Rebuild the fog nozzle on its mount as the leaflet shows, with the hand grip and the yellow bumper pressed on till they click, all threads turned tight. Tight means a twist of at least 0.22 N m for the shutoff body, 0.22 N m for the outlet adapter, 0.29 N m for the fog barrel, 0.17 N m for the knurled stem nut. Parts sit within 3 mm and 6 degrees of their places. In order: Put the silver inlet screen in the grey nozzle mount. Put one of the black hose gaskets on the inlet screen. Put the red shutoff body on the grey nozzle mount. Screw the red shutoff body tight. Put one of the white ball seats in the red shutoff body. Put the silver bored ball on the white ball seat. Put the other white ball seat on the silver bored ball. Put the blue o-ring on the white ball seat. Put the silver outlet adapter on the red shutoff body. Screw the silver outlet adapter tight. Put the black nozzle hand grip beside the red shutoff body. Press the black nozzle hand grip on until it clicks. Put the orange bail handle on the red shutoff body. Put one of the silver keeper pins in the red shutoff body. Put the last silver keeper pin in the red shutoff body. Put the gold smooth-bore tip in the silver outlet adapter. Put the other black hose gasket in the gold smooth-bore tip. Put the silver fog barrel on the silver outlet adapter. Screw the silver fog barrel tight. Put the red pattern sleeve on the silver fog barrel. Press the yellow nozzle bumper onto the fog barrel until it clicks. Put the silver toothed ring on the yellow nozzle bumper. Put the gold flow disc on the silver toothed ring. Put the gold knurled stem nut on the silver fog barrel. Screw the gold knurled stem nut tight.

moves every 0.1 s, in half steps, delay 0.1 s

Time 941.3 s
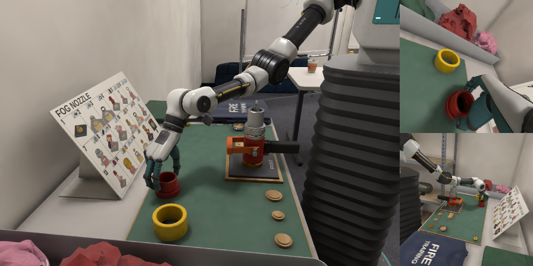C525 R474608410500600500440500420065t515507624i524586625m507588625r490540566l478539559e555543469

Rt500505500i500495500m500495500
Rt500505500i500495500m500495500
Rt500499500i500495500m500495500
Ri499500500m500495500
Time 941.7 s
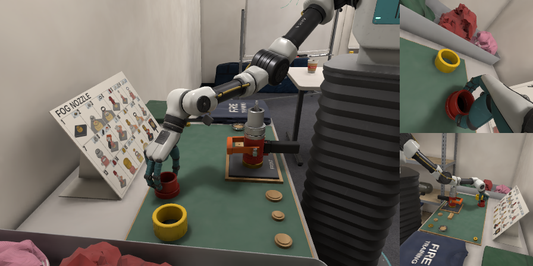C525 R474608410500600500440500420056t515510624i524581625m506581626r490540566l478539559e555543469

Rt500505500i499498500m500498499
Rt501516499i499495500m500496499r500500498l501500498
Rt501523497i500491499m500493498r500500497
Rt501524497i500490499m500491498l501501497
Rt501523496i499488498m499489497r500500497
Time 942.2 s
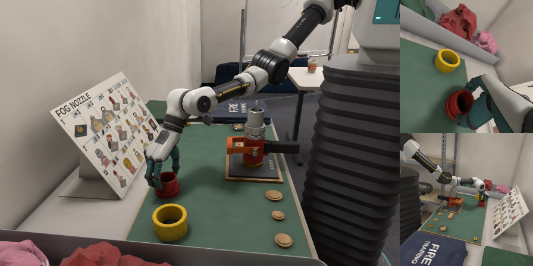C525 R474608410500600500440500420053t515512624i524580625m506580625r490540564l479540558e555543469

Rr500500497l501500498
Rm500489498l500500498
Rr500500497l500500498
hold
Rr500501497l500501498
